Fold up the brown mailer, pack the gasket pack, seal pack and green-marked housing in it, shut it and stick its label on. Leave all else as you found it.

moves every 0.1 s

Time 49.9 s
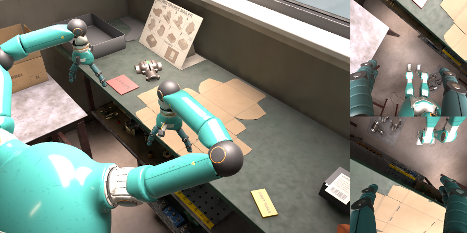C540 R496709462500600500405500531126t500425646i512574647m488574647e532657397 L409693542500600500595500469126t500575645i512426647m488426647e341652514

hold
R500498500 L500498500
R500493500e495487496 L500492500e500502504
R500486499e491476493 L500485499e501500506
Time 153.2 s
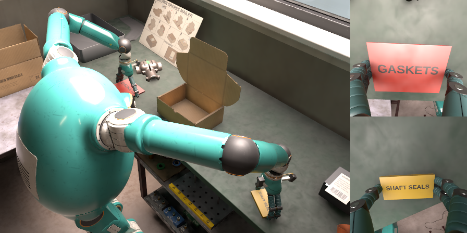C540 R578741420501600499520499402105t500437645i512559646m488559646e535637380 L441742597500600499562499421126t500583641i512417641m488417641e376648593

Lt500498501i500503501m500503501
Lt500494503i500506503m500506503
Lt500490505i500509504m500509505
Lt500489505m500509504
Li500509504m500510504
Lt500489504i500510504
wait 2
R499494500 L500493500
R499484500 L501482500
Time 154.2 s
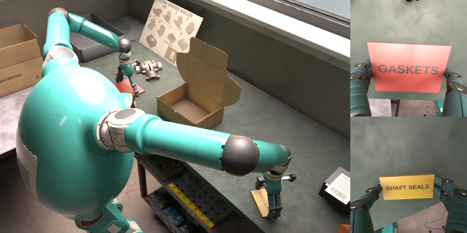C540 R578741420501600499520499402105t500436645i512559646m488559646e535637380 L441742597500600499562500421126t500581642i512419642m488419642e375648593

R499471502501499500500t500513502i500490501m500488501 L502470499
R498465505501498500500 L505464496
R495470514500496500500 L517466491500499500500
R492479525500494500500 L528471486
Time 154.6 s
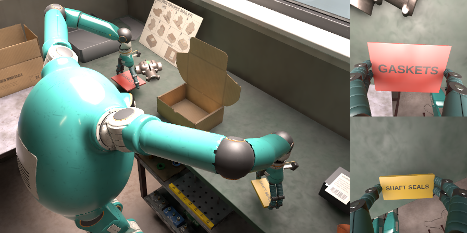C540 R577727423501600500523500403105t500436645i512558646m488558646e531634376 L445727595500600500562499422126t500581642i512419642m488419642e374643592

R490487534500491501500 L536476482500499501500
R488489538500490501500 L540478480
R487491539500490500500 L541481478e539500506
R487491539500490500500 L540483477500499500500e542497503
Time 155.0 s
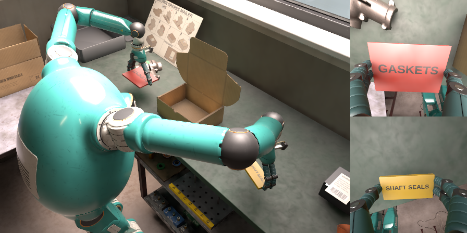C540 R573723437500600500534500406105t500436645i512558646m488558646e535632382 L459718587500600500563500422126t500581642i512419642m488419642e388644595

R487491539500490500500 L539487474
R488489539500490500500 L539489472500499500500
R487492538500490501500 L538496469499499500500
R488491539500490500500 L539498467
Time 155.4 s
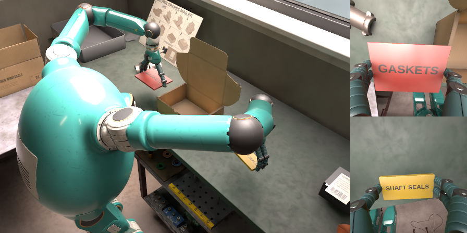C540 R567718456500600500550500413105t500436645i512558646m488558646e540631393 L478712574499600499564500423126t500581642i512419642m488419642e407644594

R488491539500490500500e508493530 L538499466500499500500
R488491539500490500500 L538500466
R487491539500490500500 L538501466
R488491536500490500500 L537500465
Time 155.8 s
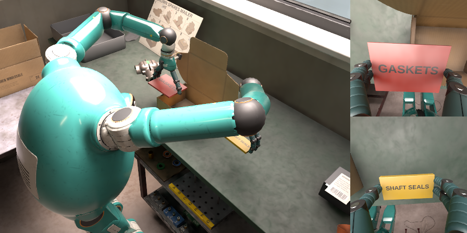C540 R563715471501600500561499421105t500436645i512558646m488558646e543629406 L493712561499600499565500424126t500581642i512419642m488419642e427647589

R493494523 L537500465500499499500
R498498508501498500500 L538500466e541500476
L538500465
L535499467
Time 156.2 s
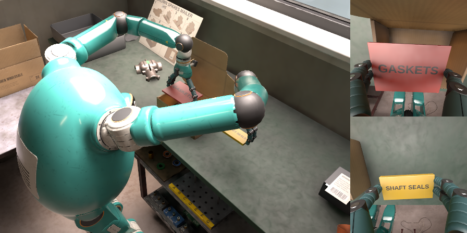C540 R560713479501600500567500425105t500436645i512558646m488558646e544628411 L511712544499600499566500425126t500581642i512419642m488419642e445647579

L521501480
L507500494
R499500500 L500500501
hold
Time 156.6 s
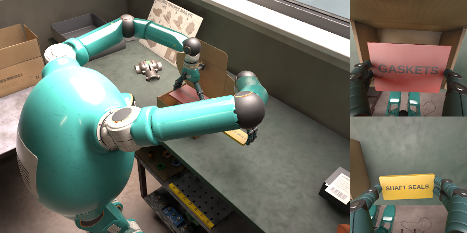C540 R560713479501600501567500425105t500436645i512558646m488558646e544628411 L517712539500600499566500425126t500581642i512419642m488419642e451648574

L500500500500499500500
hold
hold
R500500500499500500500
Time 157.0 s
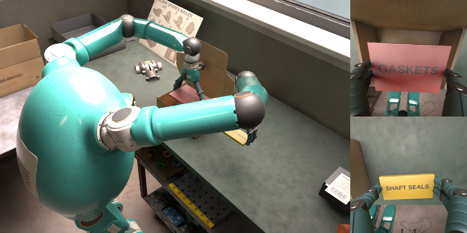C540 R560713479501600501567500425105t500436645i512558646m488558646e544628411 L517712538500600499566500425126t500581642i512419642m488419642e451648574

hold
hold
L500512500
L499523500
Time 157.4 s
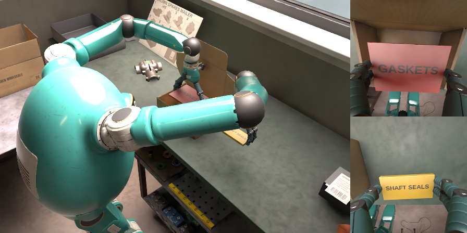C540 R560713479501600500567499425105t500436645i512558646m488558646e544628411 L517713539500600499566500425126t500581642i512419642m488419642e451649574

L499531500
L500533500
L500535499
L500534500
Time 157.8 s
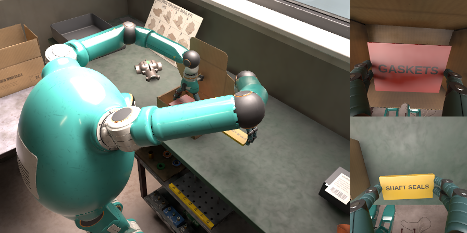C540 R560713479501600500567499425105t500436645i512558646m488558646e544628411 L516728538499600499566500425126t500581642i512419642m488419642e452657574

L500531500
L499527500
L500520500
Rt500514502i500491501m500489501 L500513499t500488505i500508504m500508504
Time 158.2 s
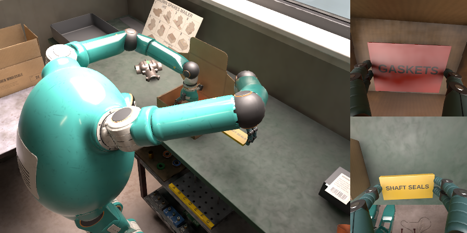C540 R560713479501600500567499425105t500436645i512558646m488558646e544628411 L516739538499600499566500425126t500581642i512419642m488419642e452663573

L500506499
L500502500
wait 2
Lt500495503i500504502m500504502
Lt500499500i500501500m500501500
Lt500501499i500498499m500498499
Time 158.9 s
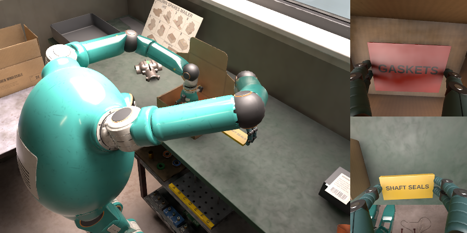C540 R560713479501600500567499425105t500436645i512558646m488558646e544628411 L516741538500600499566500425126t500582641i512418642m488418642e452664573

Lt500502498i500497498m500497498
Lt500503497i500496497m500496497
Lt500506496i500494496m500494496
Lt500506496i500496497m500496497
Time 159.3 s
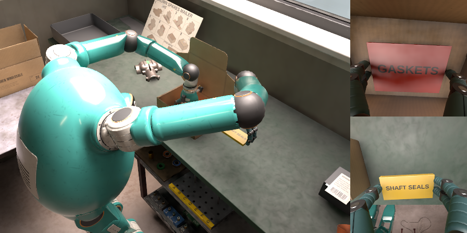C540 R560713479501600500567499425105t500436645i512558646m488558646e544628411 L516741538500600499566500425126t500586638i512413639m488413639e452664573

L500500500t500504498
hold
hold
L500490500
L500472500
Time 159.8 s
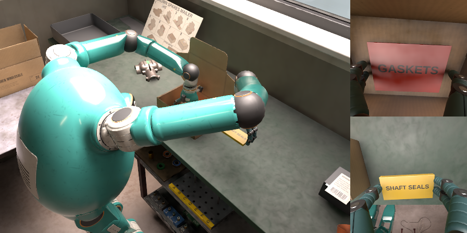C540 R560713479501600500567499425105t500436645i512558646m488558646e544628411 L516740538499600499566500425126t500589637i512412638m488412638e452663573

L500459500
L500455500
L499457501
L498459503
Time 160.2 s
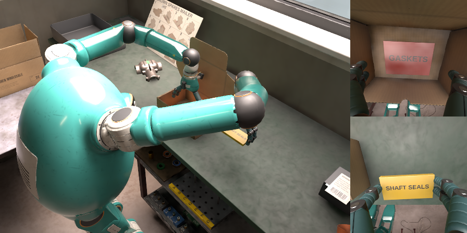C540 R560713479501600500567499425105t500436645i512558646m488558646e544628411 L516721538500600499566500425126t500589637i512412638m488412638e451653574

L489467510
R500500500 L477480522500499500500
R493500510 L466492531500497501500e465490525
R480500527 L461497535500497501500
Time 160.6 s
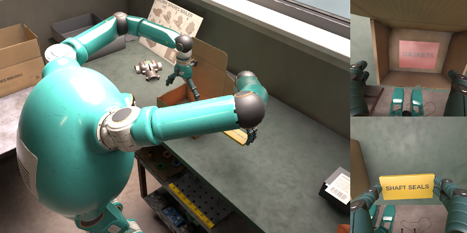C540 R560713479501600500566499425105t500436645i512558646m488558646e544628412 L510712545500600500567500426126t500589637i512412638m488412638e441647582

R470499539e501496535 L460498537500497500500
R467500542e499495540 L460498538499497500500
R468500542e497497541 L460498537499497501500
R468499542e495499542 L460498536500498501500
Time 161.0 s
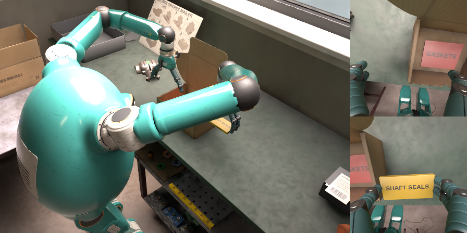C540 R548713496501600500567499425105t500436645i512558646m488558646e544627429 L492711561500600499571499429126t500589637i512412638m488412638e421645592

R468500542e493500542 L462498536500498500500
R468501541e491502543 L463500537500497501500
R468499542e488502542 L468500540500497501500
R468499542e485503542 L474501543500497500500
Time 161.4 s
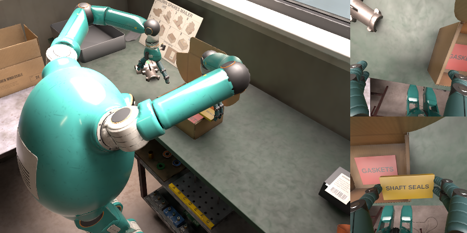C540 R532713517501600500567499425105t500436645i512558646m488558646e540627448 L475710580500600499574500432126t500589637i512412638m488412638e402643595

R468501542e483505542 L481504546500497500500
R469501541e480505542 L488507549500497501500
R474507535 L494508552501497501500
R483518524 L497507553501497500500
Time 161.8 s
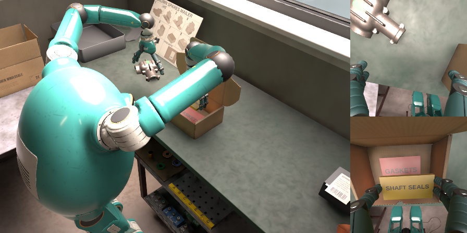C540 R521714532501600500567499425105t500436645i512558646m488558646e532630465 L469712598499600498576500435126t500589637i512412638m488412638e395644595

R492530511 L498508553
R498536503 L499508553501498500500
R500538501 L499508553501497500500
R500537500 L499509553501497500500
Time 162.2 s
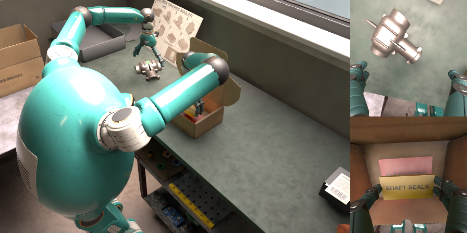C540 R517729537501600500567499425105t500436645i512558646m488558646e531639471 L468716624499600499579500439126t500589637i512412638m488412638e400648596

R500530500 L499508550501497499500
R501519500 L499507545
R500511500 L499506540501498500500
R500506500 L500504525
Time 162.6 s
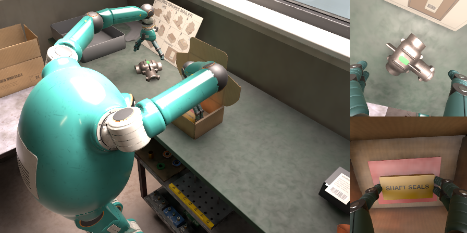C540 R517738537501600500567499426105t500436645i512558646m488558646e530645472 L467720644500600498581499441126t500589637i512412638m488412638e412654594

L501501510
L501500502
hold
hold
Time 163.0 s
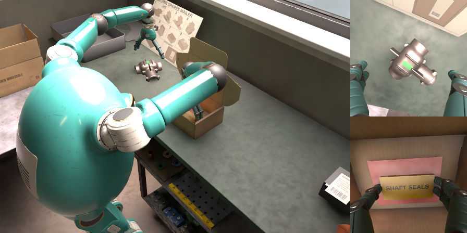C540 R517739537501600500567499425105t500436645i512558646m488558646e530645473 L467720647499600499581500442126t500589637i512412638m488412638e415655594

hold
R500502500500500501500t500509502i500495501m500494501 L499509497t500494504i500507505m500508505
Rt500501500i500499500m500499500 L497519494500499500500t500499501i500503502m500503502
Rt500499500i500501500m500501500 L496523493t500497502i500504502m500504502
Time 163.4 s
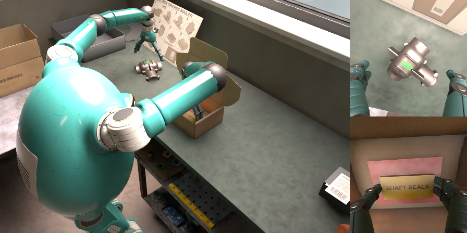C540 R517739537501600499567499425106t500436645i512559646m488559646e530645473 L466724645499600499582500442126t500586639i512415640m488416641e413656594

Rt500497500i500502500m500502500 L496520494t500498502i500504503m500503502
R501501499t500497500i500504500m500504500 L498512496t500496503i500505503m500504503
Rt500495500i500508500m500508500 Lt500495503
Rt500493500i500512500m500512500 Lt500494503i500505503m500505503
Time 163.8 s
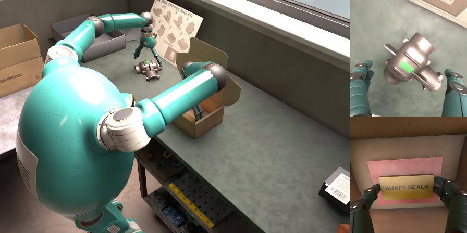C540 R517739537501600500567499426114t500432645i512563646m488563646e530645473 L465730644499600499582500442126t500583641i512420643m488419643e411659595

Rt500494500i500511500m500507500 Lt500497501i500502501m500502501
Rt500496500i500505501m500502501 L500500500t500494503i500505502m500505502
Ri500500501 Lt500502499i500501500m500501500
R500490500t500500499i500497501m500498501 L500508500t500498501i500503502m500504502
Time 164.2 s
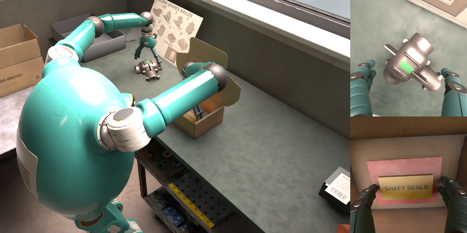C540 R517739537500600500567500425126t500426645i512573646m488571646e531646472 L465730643499600499582500442126t500578643i512423645m488423645e411659595

R499472500t500503500i500496500 L500521500t500501500i500499500m500499500
R499459500t500506502i500497501m500496501 L500528500t500495503i500503502m500504502
R500455500t500511504i500495502m500493502e499472492 L499525500t500500501i500499500m500499500
R502458496t500502501i500500499m500501500e500473490 L500516500
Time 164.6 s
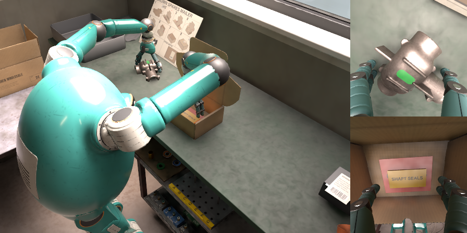C540 R517726537500600500567500425122t500429646i512569647m488568647e531636469 L465738644499600499582500442126t500577645i512424646m488425646e413664594

R507464490t500499499i500500499m500502499e504477485 L500507500t500501499
R515475479i500502499e510483476 Lt500500499
R525485467t500498499 L500500500
R531493459m500501500
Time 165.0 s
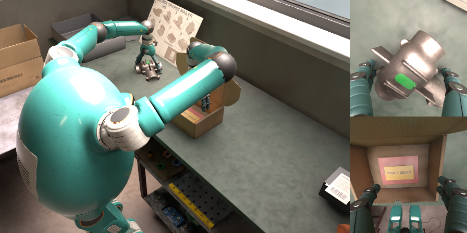C540 R523712528501600500567500425121t500430646i512569647m488568647e535628459 L465741644499600499582500442126t500578643i512423645m488423645e413664594

R533497456
R533496456
R532495456e511493455 Lt500500501
R532495456 Li500501500
